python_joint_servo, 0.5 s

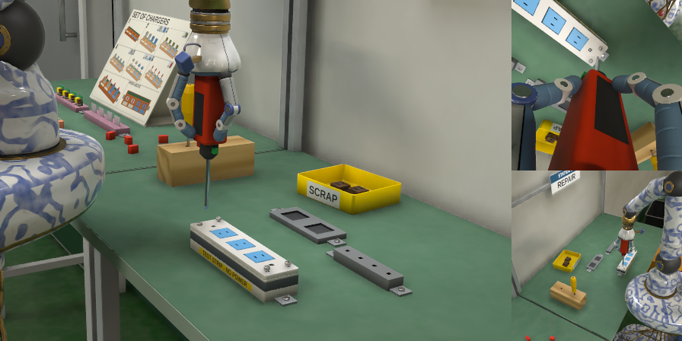R joints 56 4 0 135 0 42 -130, 231 -246 193, 0 1 -100, 27 96 1, 39, tips 0 -26 144, 22 14 145, -29 9 145. Torso joints 589. Base. Camera -674 -937 467, 80 53 -28, 56 -83 3
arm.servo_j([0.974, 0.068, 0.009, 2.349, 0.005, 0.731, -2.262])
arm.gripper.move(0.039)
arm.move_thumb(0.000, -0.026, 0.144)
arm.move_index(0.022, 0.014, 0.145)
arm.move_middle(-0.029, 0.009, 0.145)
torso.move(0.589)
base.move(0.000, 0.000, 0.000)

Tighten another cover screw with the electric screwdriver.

arm.servo_j([0.945, 0.121, 0.010, 2.298, 0.006, 0.732, -2.084])
arm.gripper.move(0.024)
arm.move_thumb(0.000, -0.001, 0.131)
arm.move_index(-0.010, -0.005, 0.122)
arm.move_middle(0.012, -0.006, 0.120)
